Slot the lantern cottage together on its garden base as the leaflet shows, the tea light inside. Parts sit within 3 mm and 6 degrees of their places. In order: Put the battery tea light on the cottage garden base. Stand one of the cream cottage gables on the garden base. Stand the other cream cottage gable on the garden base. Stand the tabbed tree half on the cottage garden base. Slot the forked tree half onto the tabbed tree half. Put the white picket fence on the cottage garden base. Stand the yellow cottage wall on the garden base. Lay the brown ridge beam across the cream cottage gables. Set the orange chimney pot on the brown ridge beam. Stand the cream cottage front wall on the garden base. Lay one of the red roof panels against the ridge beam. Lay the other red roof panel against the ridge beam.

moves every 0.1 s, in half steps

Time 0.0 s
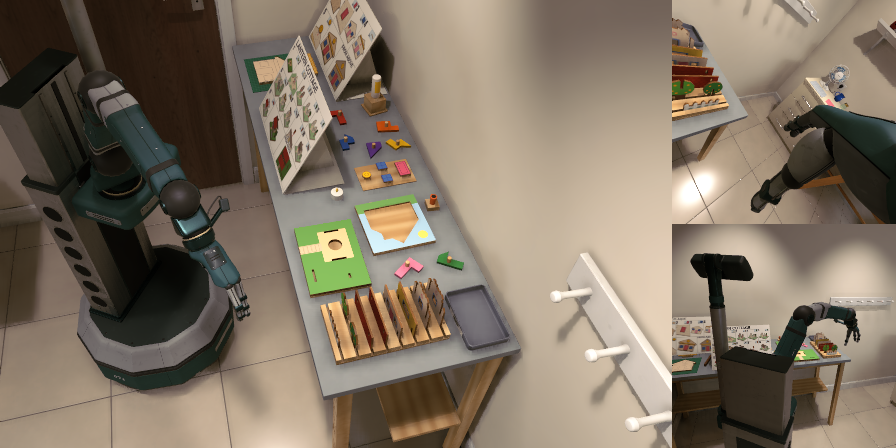C549 R443761424500600500560500420096t515488623i521606624m504606625e370700515

Rt500501500i500499500m500499500
R496500509t500511501i500488501m500488500
R494500524500498500500t500512501i500486501
R489500551500496500500t500514501i500487500m500488500
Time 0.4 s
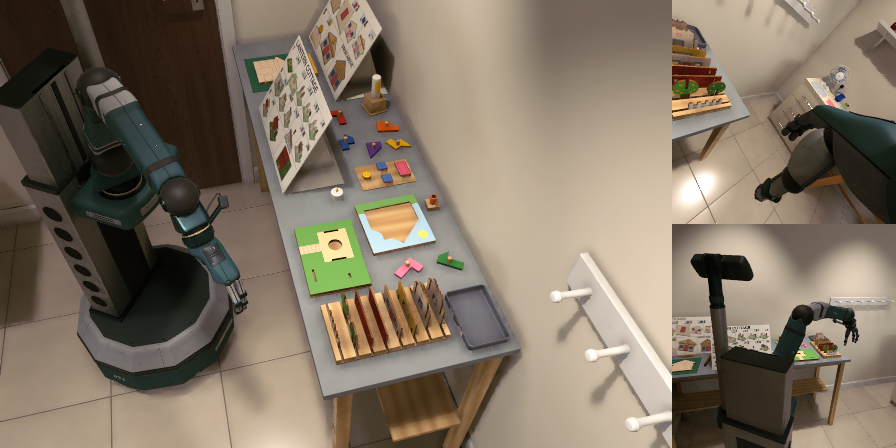C549 R442761428501600500561500420080t515499624i521593625m504595625e369699517

R485498575500494500500t500512500i500488500m500488500
R480498595500492500500t500511500i500495500m500488500
R477498606500490500500t500505500i500495500m500495500
R477500612501488502500t500501500i500499500
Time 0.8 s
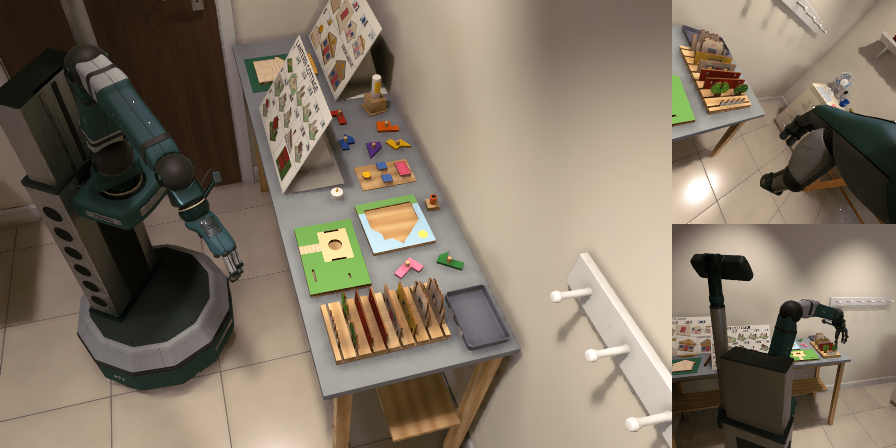C549 R438761447501600500565499424059t515510625i521584625m504584625e360694530

R477500614501486502500t500506500i500494500m500499500
R479500614502486501500t500499500i500499500m500499500
R480498615502484501500t500506500i500495500m500496500
R494500616502482501500t500499500i500501500m500499500
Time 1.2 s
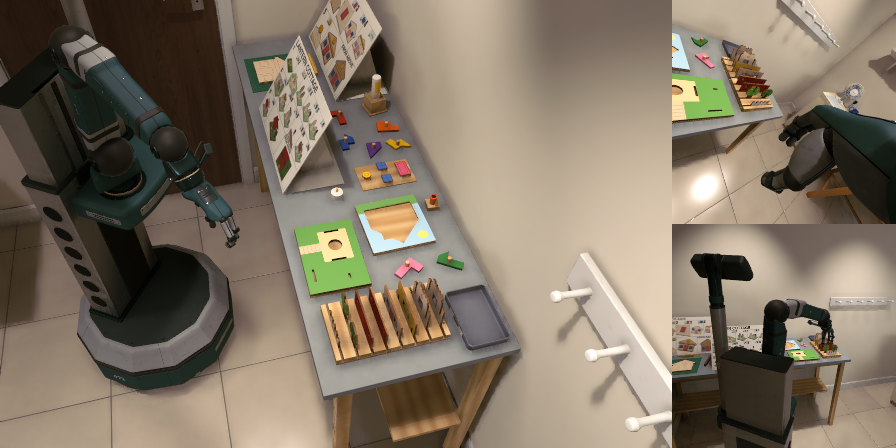C549 R433761470500600499573499432052t515513625i521580625m504582625e347691545

R513500615502476499500
R533500611502474501500
R548500609502470501500
R557500609502470499500
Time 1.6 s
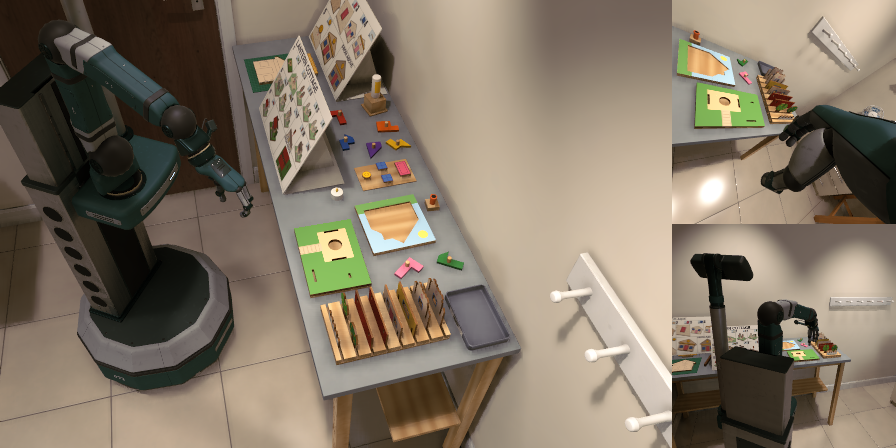C549 R439761492500600500585500447055t515512625i521582625m504582625e340691550

R557498609502470499500
R550498613502468499500
R542498617502468499500
R535500621502468499500
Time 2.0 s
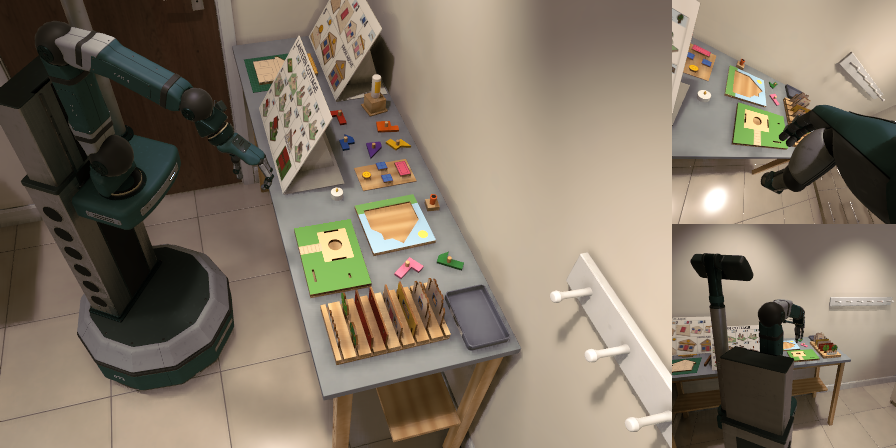C549 R448761514500600499594500467055t515512625i521582625m504582625e338691549

R531498622502470499500
R527498623502470499500
R519498623502468499500
R510500626502468499500
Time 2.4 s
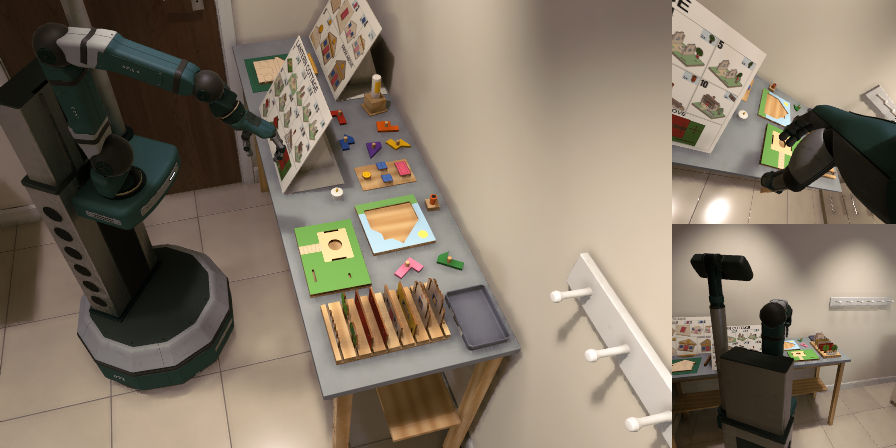C549 R452761537500600499599500489055t515512625i521582625m504582625e337691547

R501500626502468499500
R495498626502468499500
R491498625502468499500
R484498625502470499500
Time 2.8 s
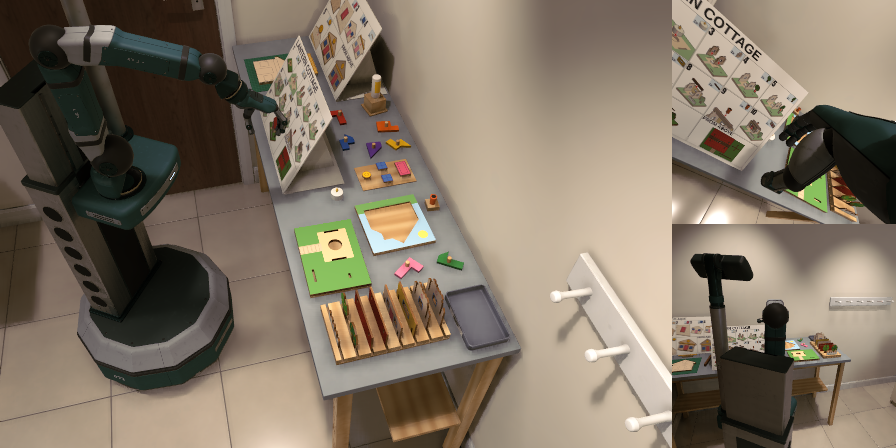C549 R451761561500600499599500511055t515512625i521582625m504582625e336692545

R476500623502470501500
R465500622502468501500
R460500619502468499500
R456498618502468499500
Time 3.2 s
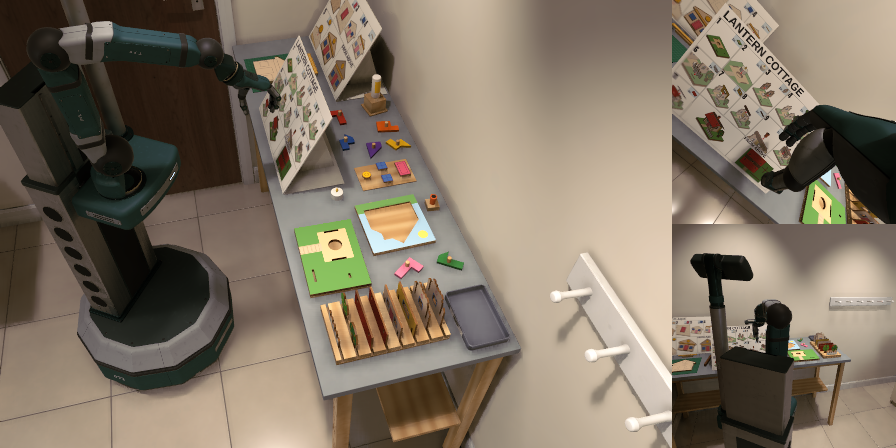C549 R444761583501600499594500533055t515512625i521582625m504582625e336692543

R451498615502468501500
R441498611502468501500
R434500607502468501500
R427500603502468501500
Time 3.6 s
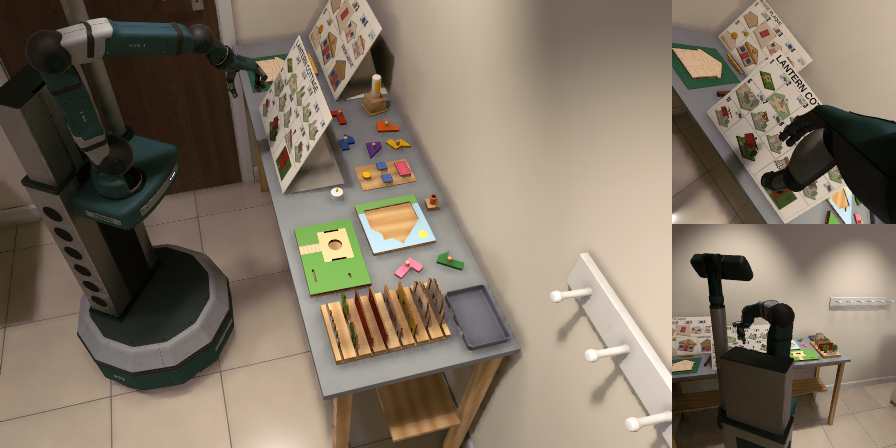C549 R433761604500600499585500553055t515512625i521582625m504582625e336692540

R424498602502468501500
R419498597502468501500
R413498590501468502500
R407498584501468502500
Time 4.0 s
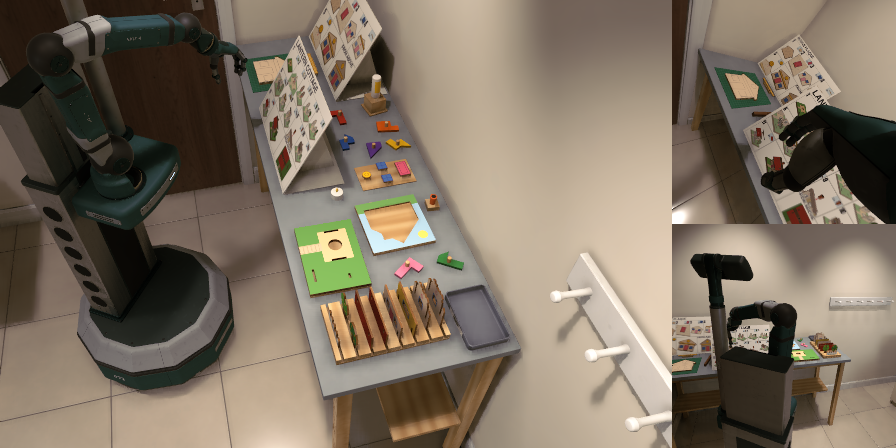C549 R417761621500600499571500571055t515512625i521582625m504582625e337692538

R403498578502468499500
R406514573502468499500
R414538565501472502500
R437568548501482502500
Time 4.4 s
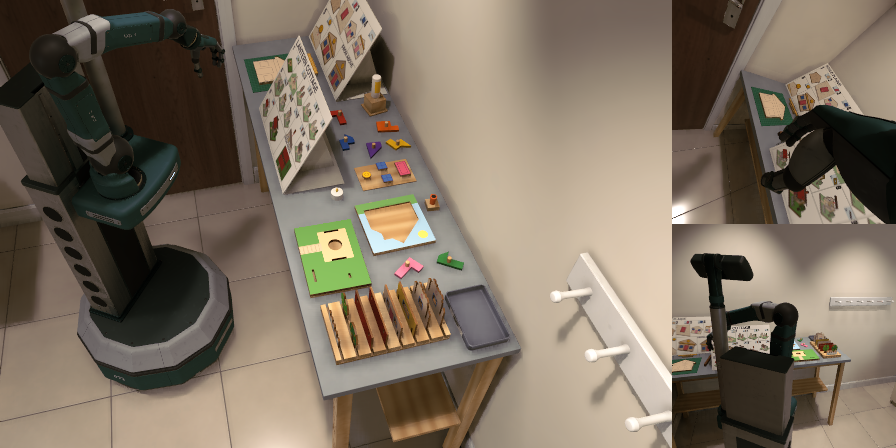C549 R400766634501600499554500584055t515512625i521582625m504582625e339692536

R464594527
R484610511502498501500
R493614506
R497616503
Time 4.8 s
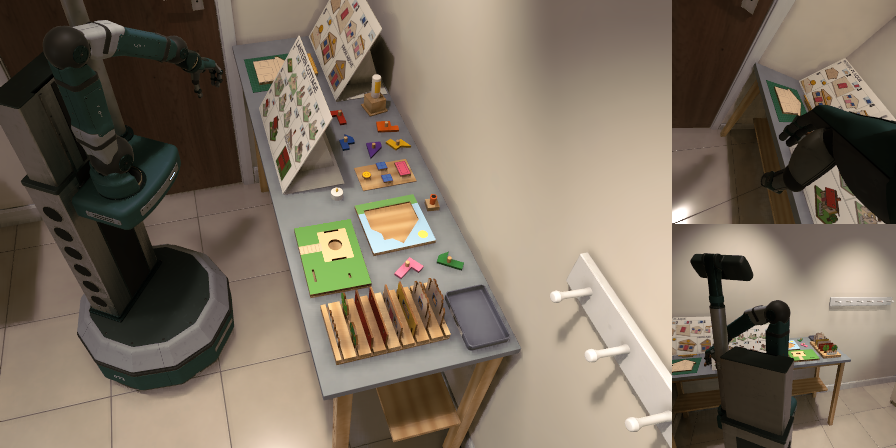C549 R397789636500600500553500585055t515512625i521582625m504582625e345691544

R498614501
R498612501
R500608500
R500596500
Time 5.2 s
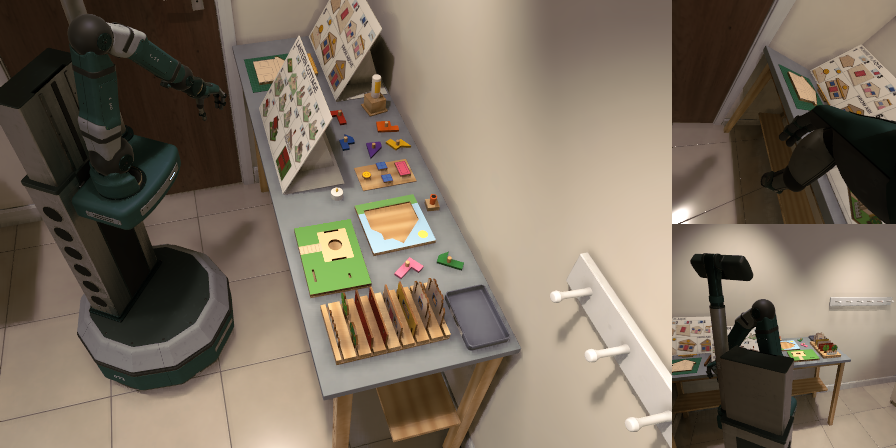C549 R397812636500600500553500585055t515512625i521582625m504582625e354692559

R500578500
R500556500
R499534498
R499516498
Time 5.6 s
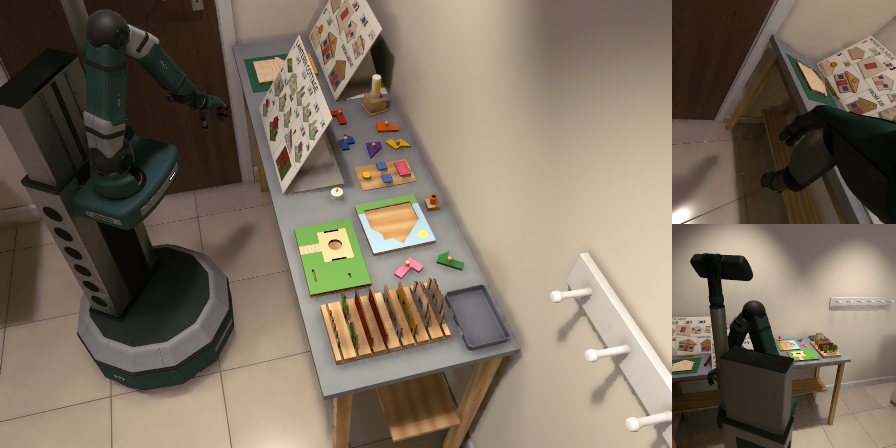C549 R397823636500600500553500585055t515512625i521582625m504582625e360695569

R500506500
hold
hold
hold
R500496500
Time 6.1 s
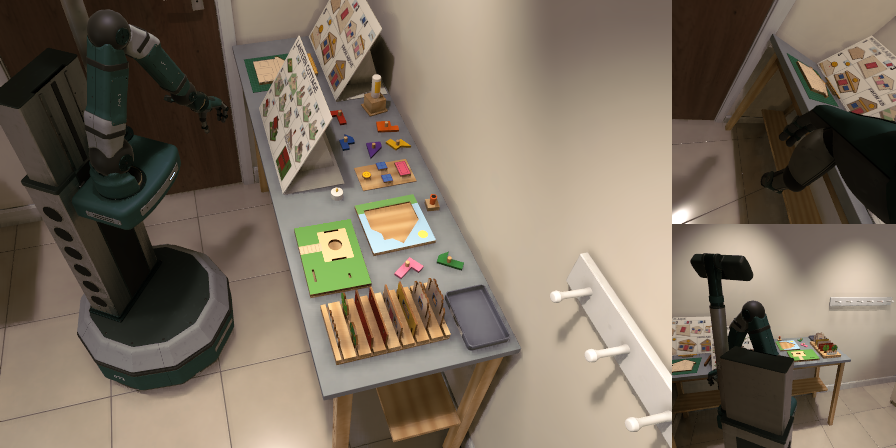C549 R397823636500600500553500585055t515512625i521582625m504582625e361696570

R500486500e500486500
R500470500e501470502
R500458500e500458500
R499448498e496454493
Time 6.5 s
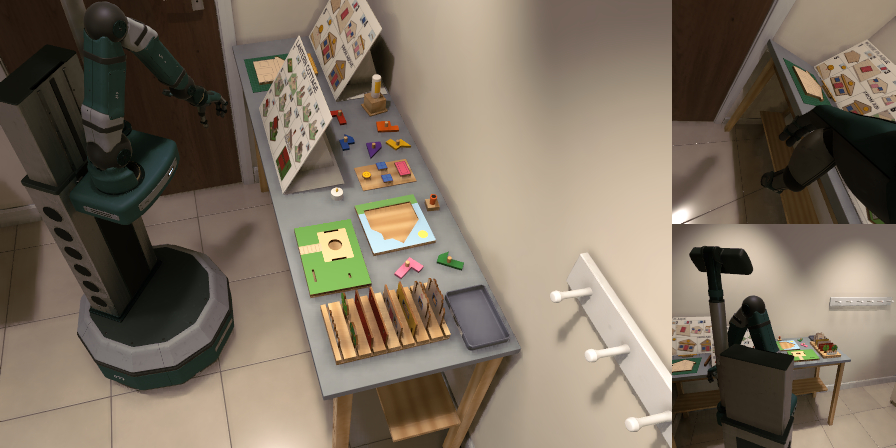C549 R397816637500600500553500585055t515512625i521582625m504582625e360690569

R499446498e494452491
R500450500e497454497
R500458500e501456502
R500456500e500456500
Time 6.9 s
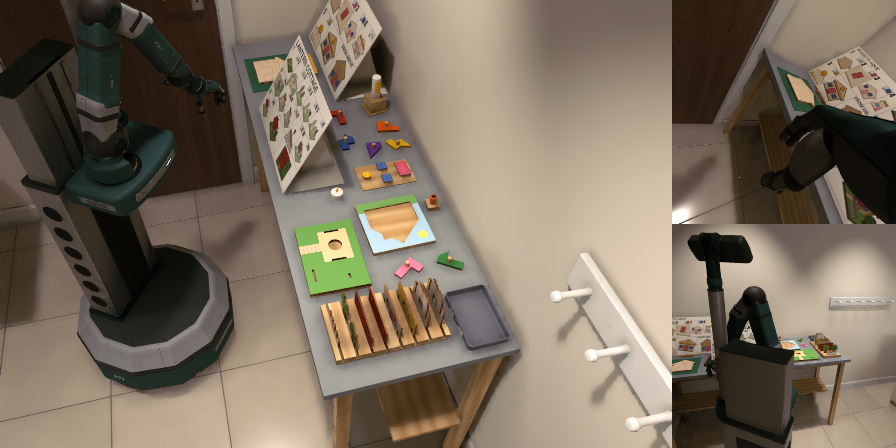C549 R397806636500600500553500585055t515512625i521582625m504582625e360681568

R500456500e500456500
R500456500e501458502
R500458500e501458502
R500458500e501458502
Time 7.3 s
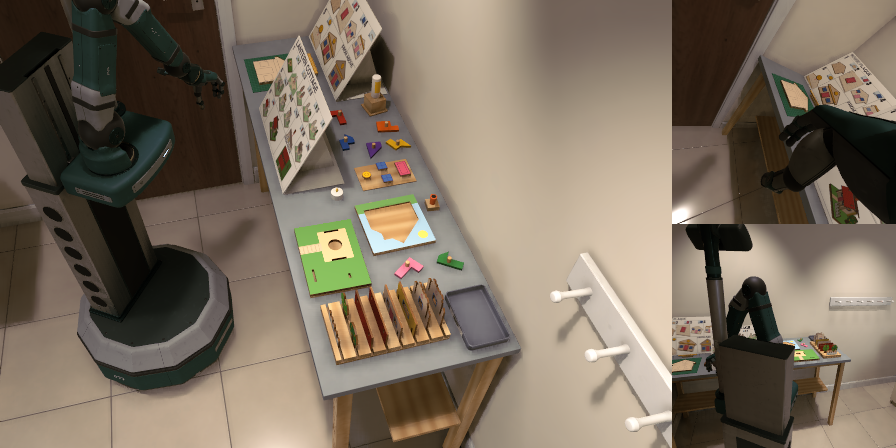C549 R397797636500600500553500585055t515512625i521582625m504582625e360671568

R500458500e500458500
R500460500e501458502
R500466500e504460507
R500480500e507472511
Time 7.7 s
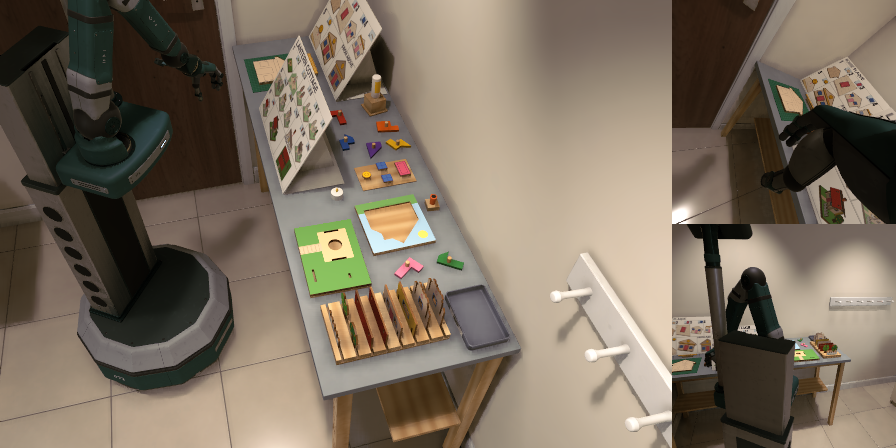C549 R397789636500600501553500585055t515512625i521582625m504582625e360663569

Re504486507
hold
R499498498
hold
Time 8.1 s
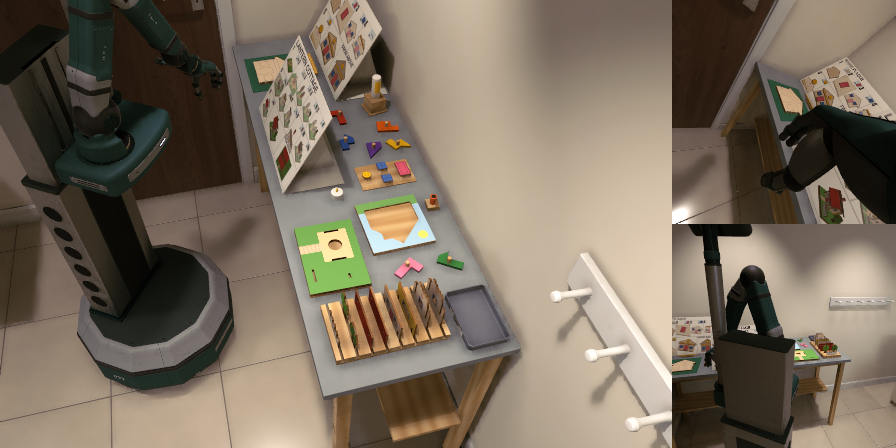C549 R397789636500600500553500585055t515512625i521582625m504582625e361661570

hold
B500500498
B500500491
B500500479
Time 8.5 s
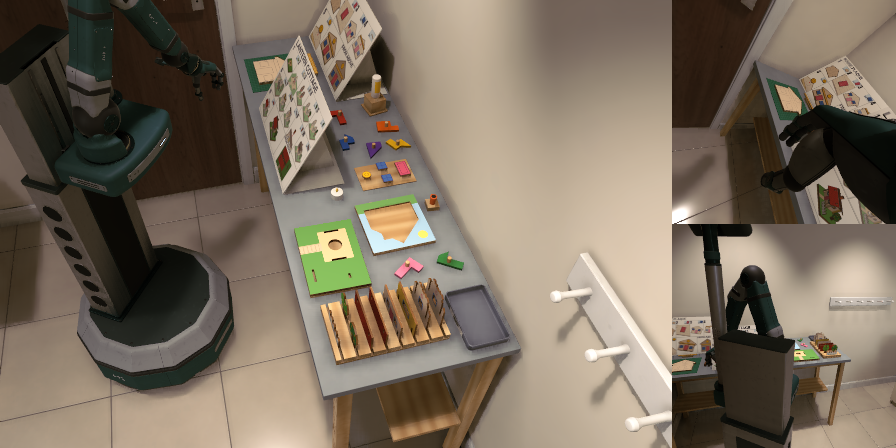C549 R398789635500600500554500584055t515512625i521582625m504582625e361661570

B500500466
R502500499 B500500455
B500500445
B500500437
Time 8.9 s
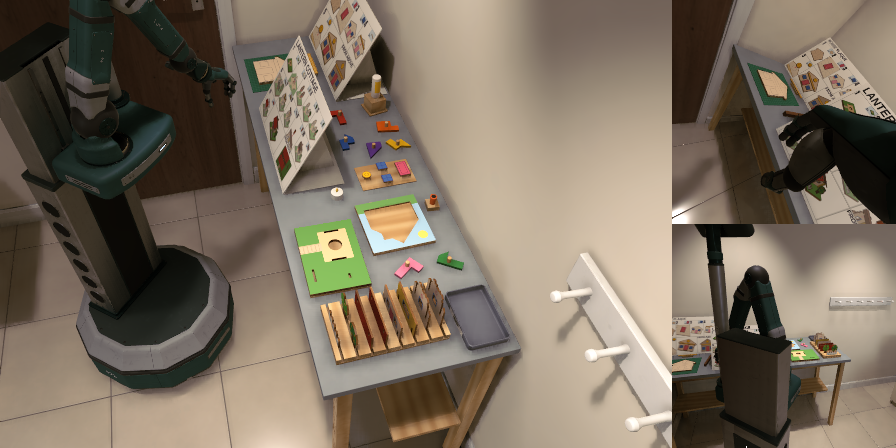C549 R409789625500600500565500576055t515512625i521582625m504582625e363661566

B500500429
R501500497 B500500424
B500500420
B500500418
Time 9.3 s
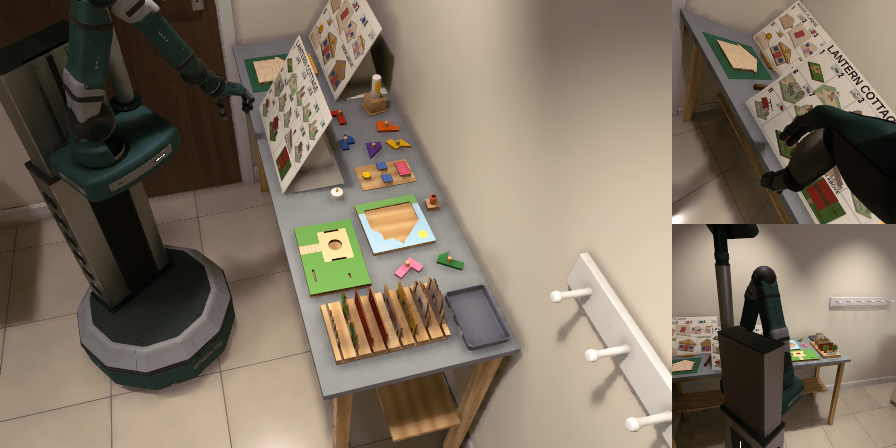C549 R424789606500600500580500560055t515512625i521582625m504582625e365661559

B500500418
B500500420
B500500423
B500500429
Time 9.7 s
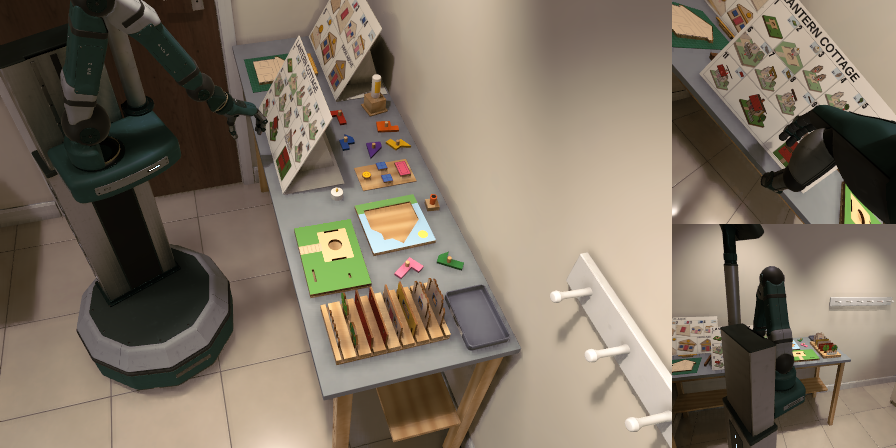C549 R434789584500600500592500540055t515512625i521582625m504582625e366661551

R500498500 B500500436
B500500444
B500500454
B500500465
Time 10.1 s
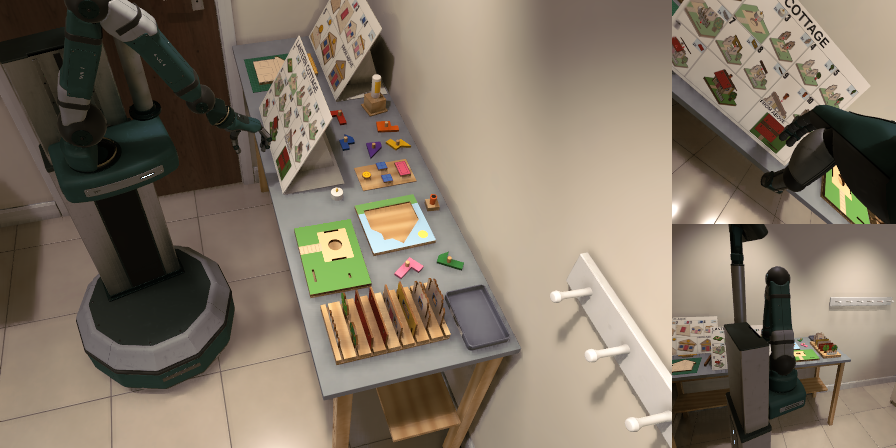C549 R438789568500600500597500525055t515512625i521582625m504582625e366661545

R499500502 B500500477
B500500489
B504500499
B511500503
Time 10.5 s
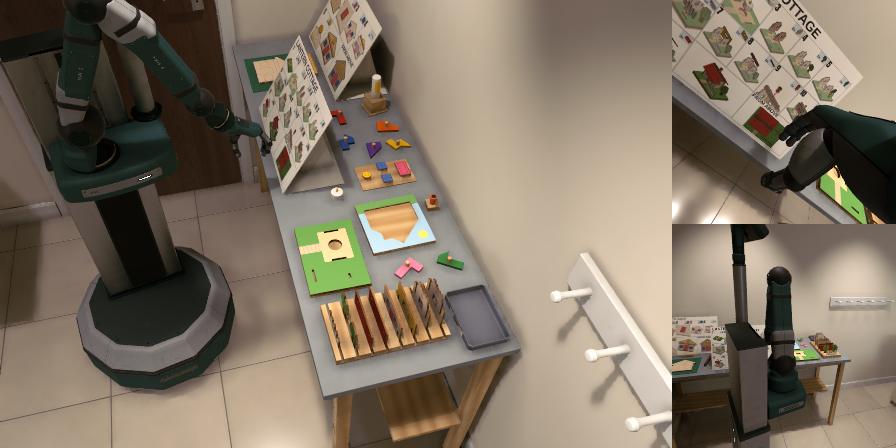C549 R439789565500600500597500523055t515512625i521582625m504582625e366661544

B521500505
B531500507
B540500509
B548501511
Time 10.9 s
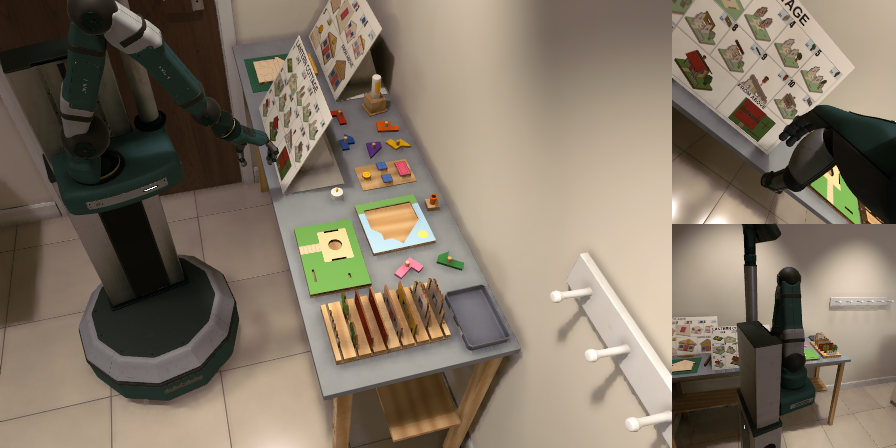C549 R444789554500600500597500525055t515512625i521582625m504582625e371661534

B555501512
B561501512
B566501512
B570501514
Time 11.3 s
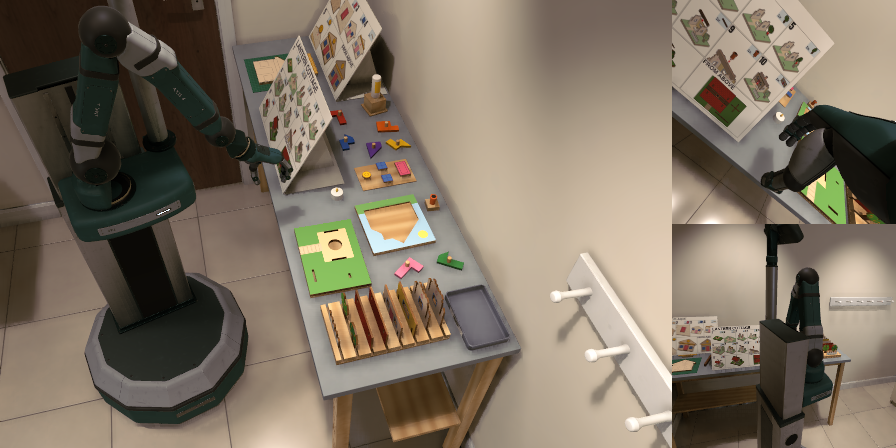C549 R456789536500600500596500528055t515512625i521582625m504582625e383661513

B572501514
B573501515
B572501515
B570501514
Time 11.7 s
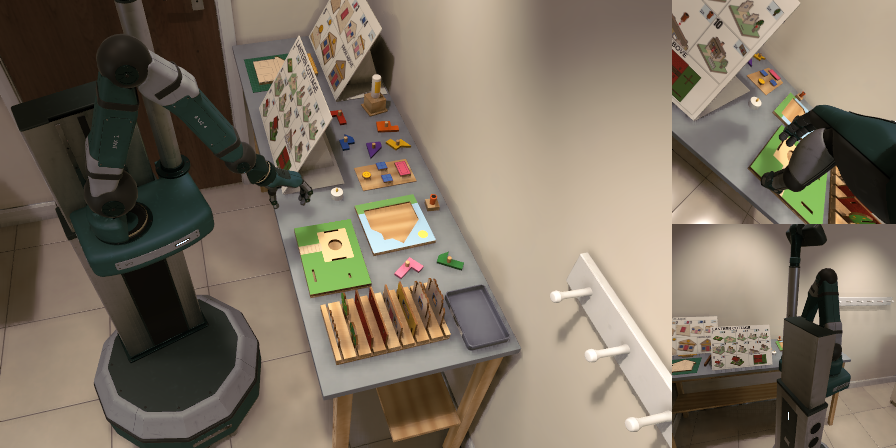C549 R470789514500600501595500532055t515512625i521582625m504582625e398661488

B567501513
B563501513
B556501511
B549500509
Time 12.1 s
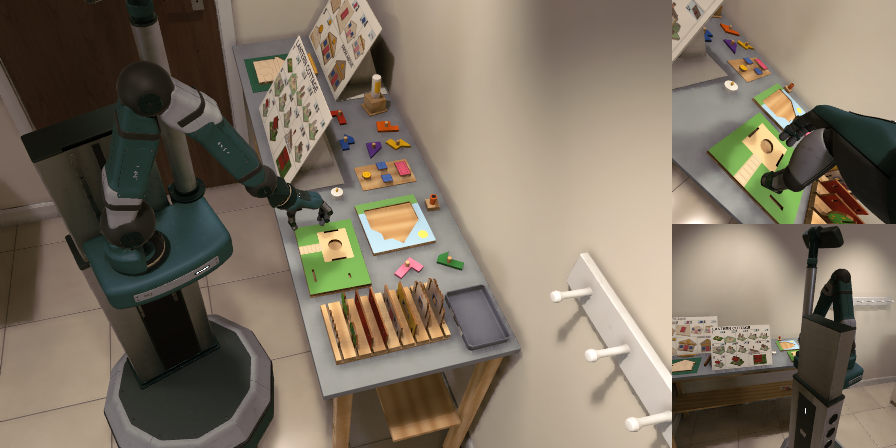C549 R483789497500600501593500536055t515512625i521582625m504582625e412661468

B542500508
B533500507
B523500506
B513500503
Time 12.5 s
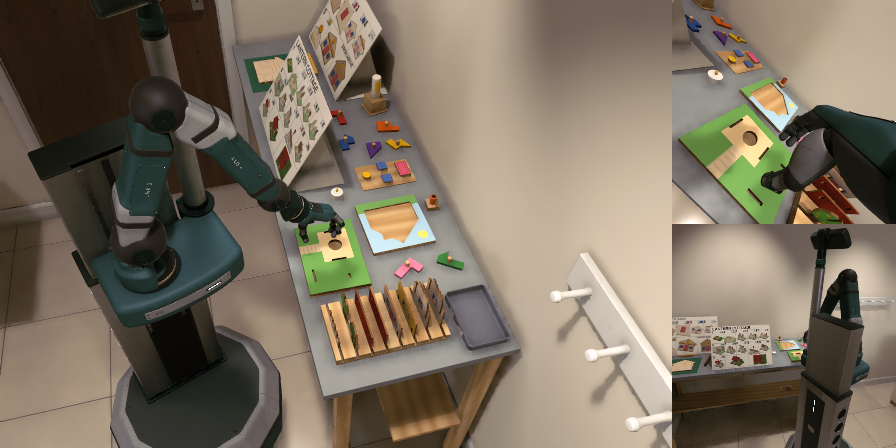C549 R490789488500600501593500537055t515512625i521582625m504582625e420661456

hold
hold
hold
hold
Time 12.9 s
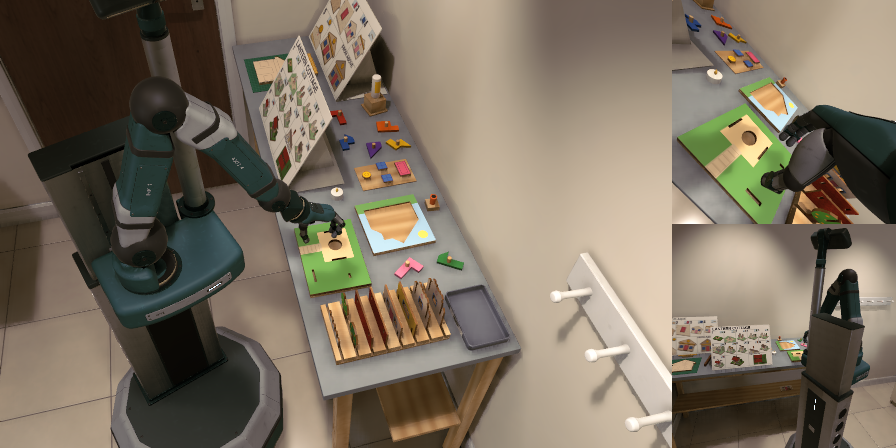C549 R490789488500600500593500538055t515512625i521582625m504582625e421661455

hold
E504501
E519503
E545507
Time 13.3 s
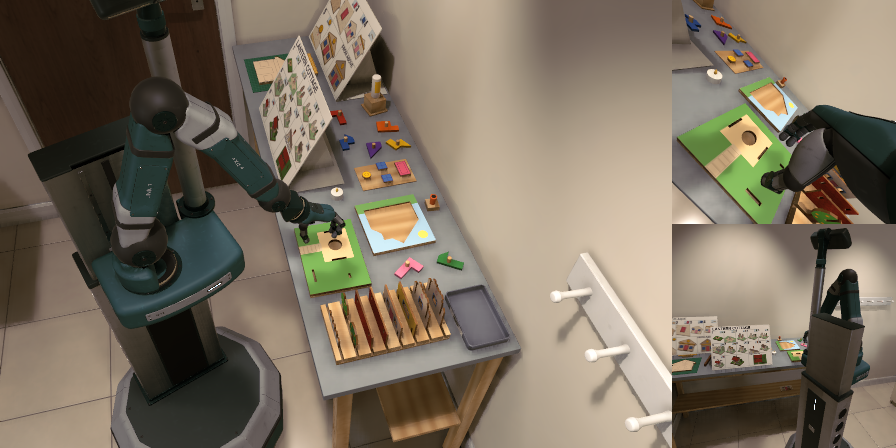C549 R490789488500600500593500538055t515512625i521582625m504582625e421661455

E577512
E608517
E634521
E653524
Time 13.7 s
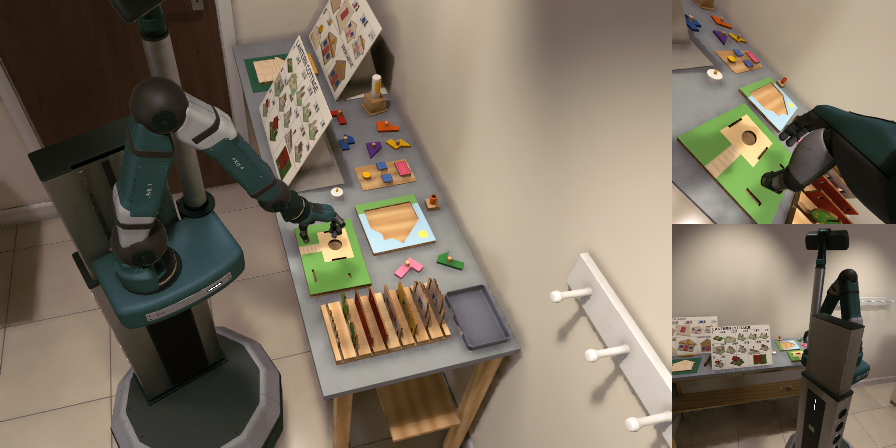C549 R490789488500600500593500538055t515512625i521582625m504582625e421661455

E664526
E666526
E660525
E644523
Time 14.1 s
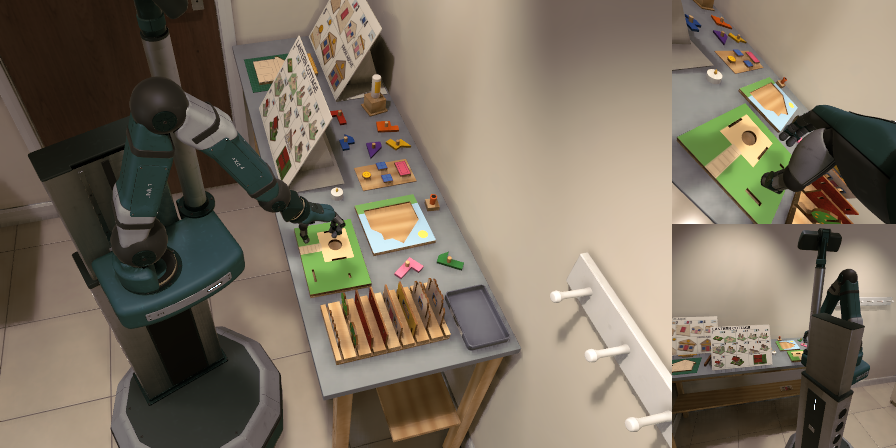C549 R490789488500600500593500538055t515512625i521582625m504582625e421661455

E620519
E590514
E556509
hold
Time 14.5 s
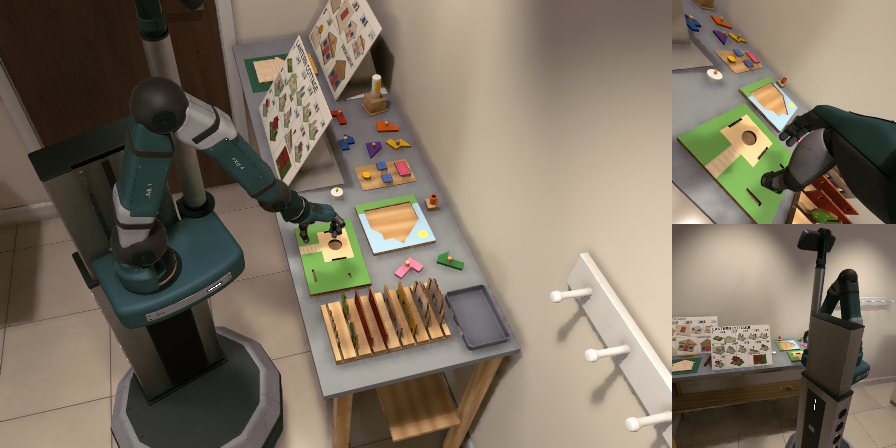C549 R490789488500600500593500538055t515512625i521582625m504582625e421661455

hold
hold
hold
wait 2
R503504515500496500500
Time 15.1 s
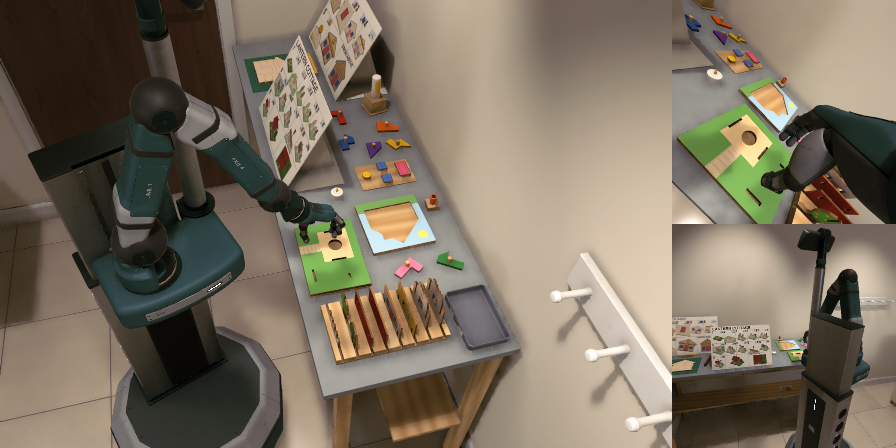C549 R490789488500600500593500538055t515512625i521582625m504582625e421661455

R507508533500492500500
R511514557500488500500
R513518580500484500500
R515522596500480500500
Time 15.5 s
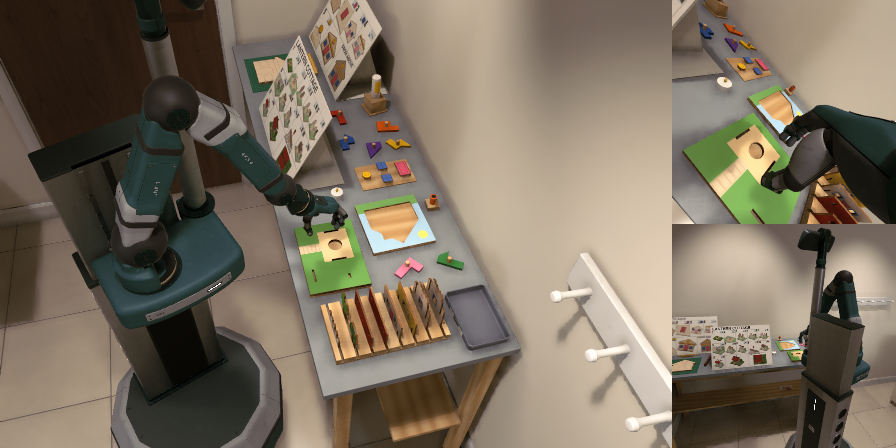C549 R492791498500600500589500545055t515512625i521582625m504582625e426664461

R516524605500480500500
R517524611500480500500
R515524612501480498500
R515524612501482498500
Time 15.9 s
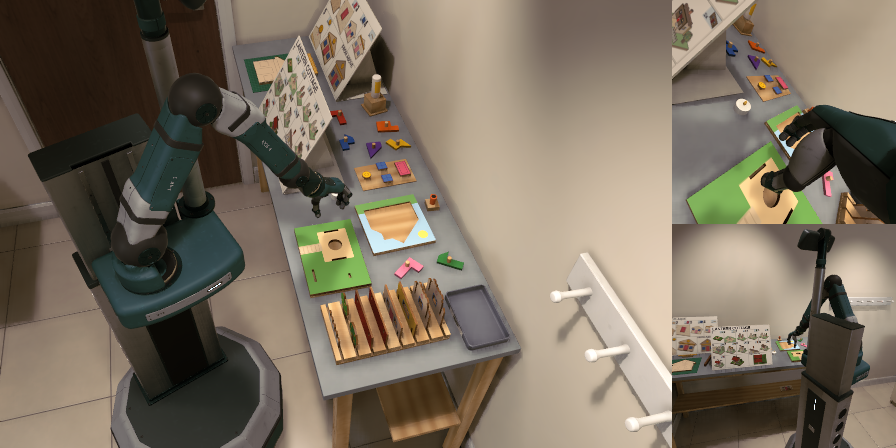C549 R496796520500600499582501558055t515512625i521582625m504582625e434671472

R515524612503484500500
R515522609502486501500
R514522604501486498500
R513518587501488498500
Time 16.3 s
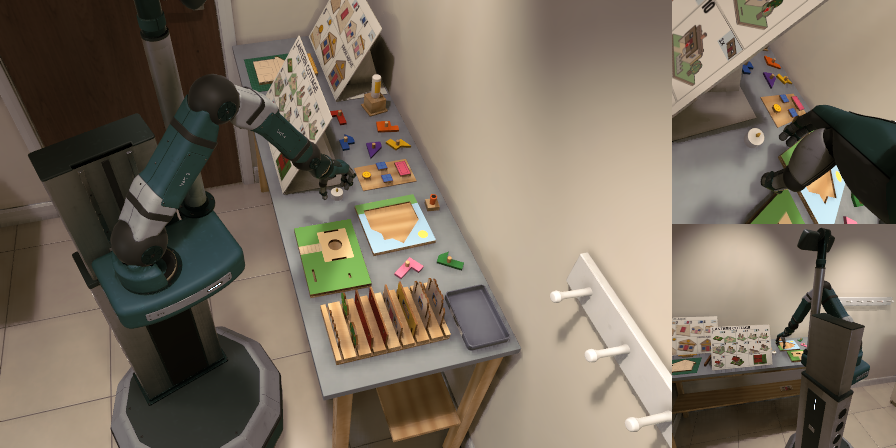C549 R500801542500600499575501566055t515512625i521582625m504582625e439680483

R509514569501492498500
R504508547
R502506527501498498500
R502502514
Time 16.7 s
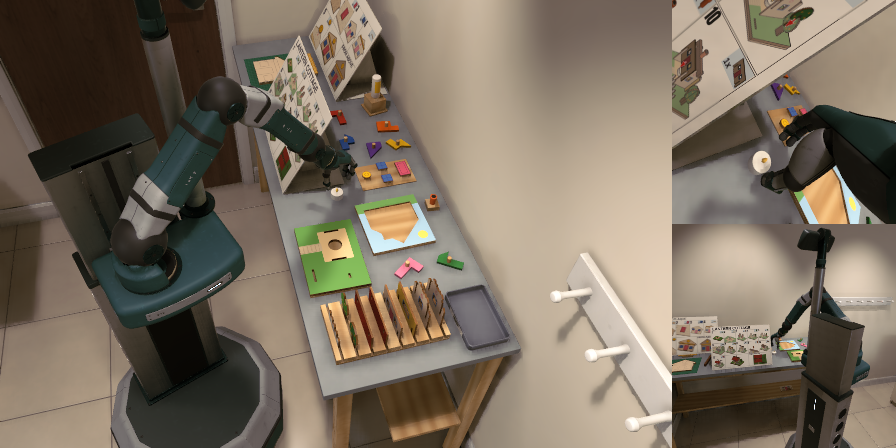C549 R501804552500600500572500569055t515512625i521582625m504582625e441685489

hold
R499500502500500500500
hold
hold
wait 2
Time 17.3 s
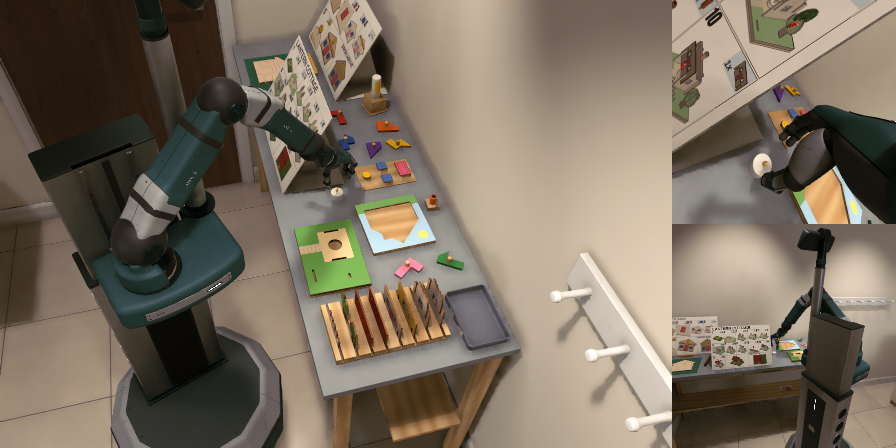C549 R501804553500600500572500570055t515512625i521582625m504582625e441685489

R498516499
R498532496
R498548496
R498552499
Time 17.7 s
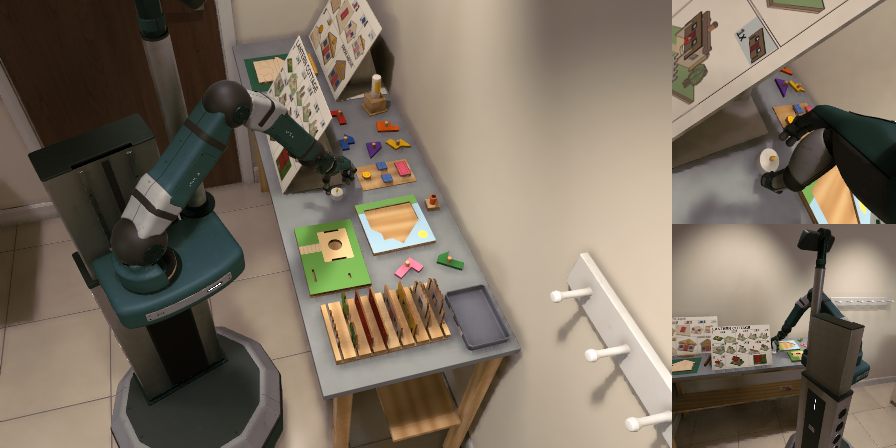C549 R501811552500600500572500570055t515512625i521582625m504582625e443688491

R500544500
R500528500
hold
R498504499
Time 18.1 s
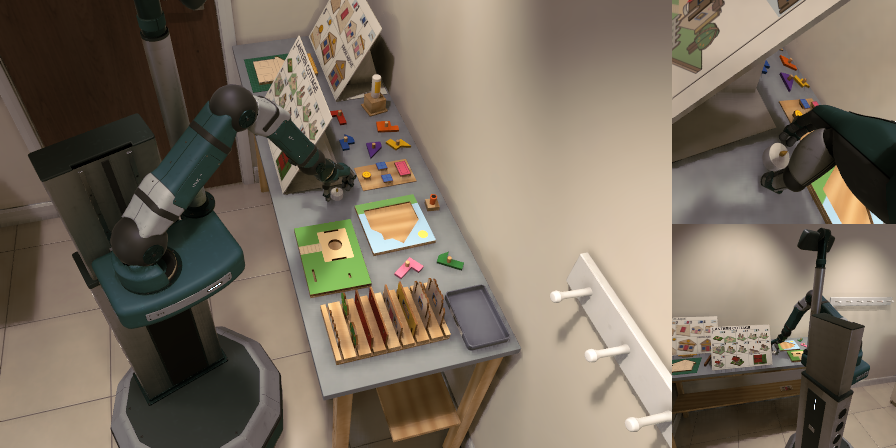C549 R501816553500600500572500570055t515512625i521582625m504582625e445693493

hold
hold
Rt500505500i500495500m500495500
hold
Ri500495500m500495500
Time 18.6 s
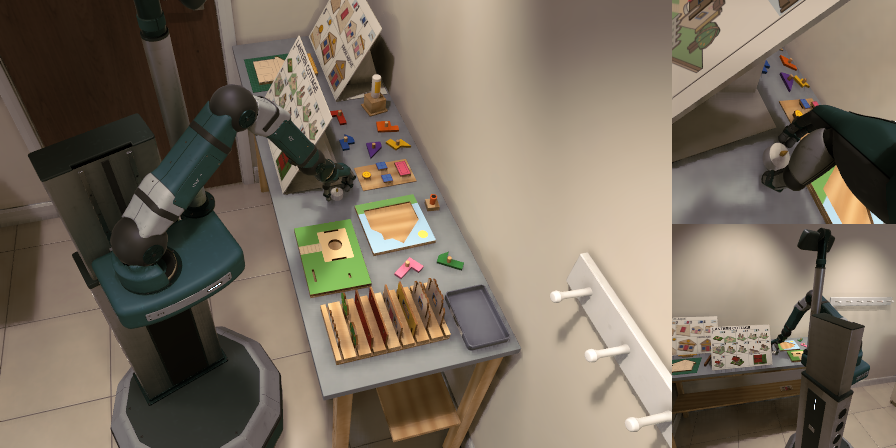C549 R501816553500600500572500570048t515515625i521578625m504579625e445693493

Rt500504500i500495500m500495500
Rt500504500i500495500m500495500
Rt500504500i500495500m500495500
Rt500504500i500495500m500495500
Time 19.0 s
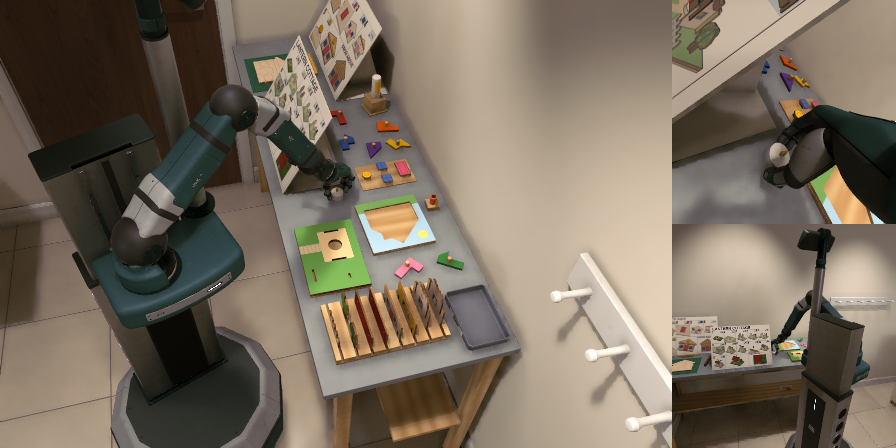C549 R501816553500600500572500570038t515519625i521572625m504573625e445693493

Rt500504500i500495500m500495500
Rt500505500i500495500m500495500
Rt500500499i500499500m500495500
Rt500502499i500498499m500499499
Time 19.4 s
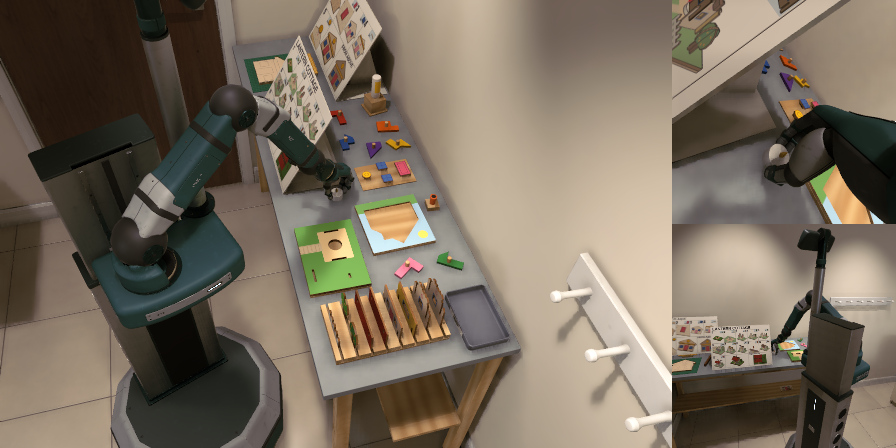C549 R501816553500600500572500570032t515521625i521569626m504568626e445693493

Rt500507499i500496499m500499499
Rt501511499i500494499m500499499
hold
Rm500497499
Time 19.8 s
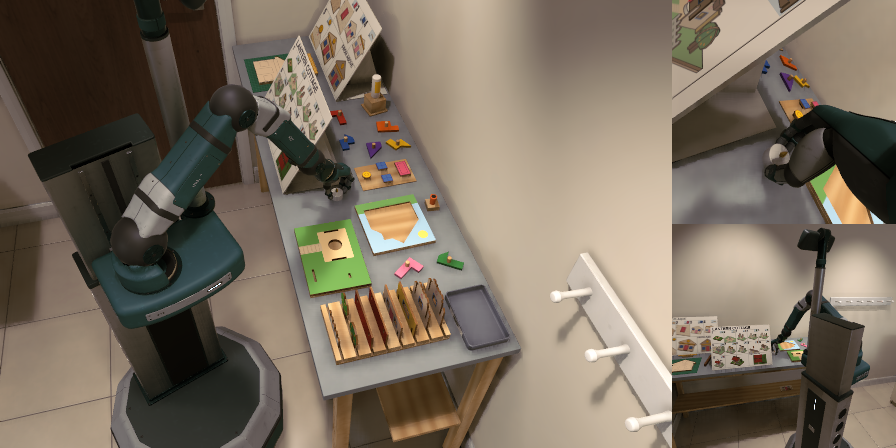C549 R501816553500600500572500570031t515522625i521569626m504568625e445693493

Ri499493498
R500498500
R500486500
R500472500
